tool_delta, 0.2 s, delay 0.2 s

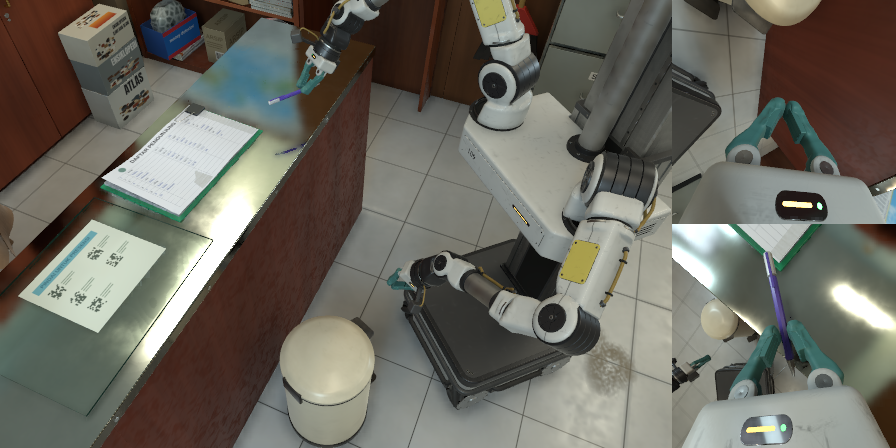R -70 791 1097, -54 79 -29, -48 -1 88, 8. L 159 1127 741, -57 77 28, -69 -64 34, 0. Camera 1652, 1 77 64, 100 -1 0

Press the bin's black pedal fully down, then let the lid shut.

R520397529523500473492 L500500500
